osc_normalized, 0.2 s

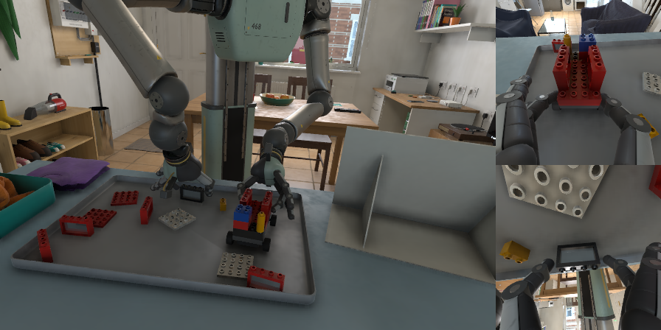R 316 -359 39, -40 38 -83, -72 -70 3, 77, tips 0 -48 145, 23 101 131, 0 47 147, -23 103 129. L 484 -253 48, 62 -65 -44, -74 -67 -7, 58, tips 0 40 145, 23 -77 145, 0 -36 146, -23 -78 145. Base. Camera 984 -638 410, -76 52 -38, 54 84 6

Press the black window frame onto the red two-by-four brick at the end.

[-0.002, 0.004, 0.036, -0.131, -0.131, 0.014, -0.23, 0.000, 0.000, 0.000, 0.000, 0.000, 0.000, 0.000, 0.000, 0.000, 0.000, 0.000, 0.000, -0.071, 0.071, 0.001, 0.000, 0.000, 0.000, 0.32, 0.000, 0.000, 0.000, 0.000, 0.000, 0.000, 0.000, 0.000, 0.000, 0.000, 0.000, 0.000, 0.000, 0.000, 0.000]
